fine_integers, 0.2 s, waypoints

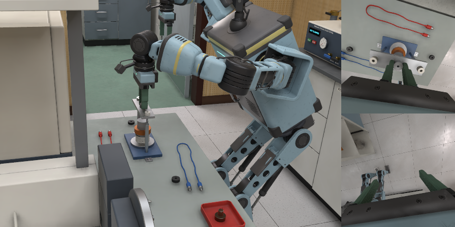R 305 -421 215, 0 0 -100, 0 -100 0, 110. L 585 260 165, 0 0 -100, -1 -100 0, 23. Base. Camera 901 1500 716, -29 -86 -42, -95 30 4
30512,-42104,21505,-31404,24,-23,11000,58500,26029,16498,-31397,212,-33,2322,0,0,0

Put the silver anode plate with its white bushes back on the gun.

30501,-42111,21507,-31405,26,-24,11000,58500,26030,16005,-31402,211,-48,1338,-9,9,0
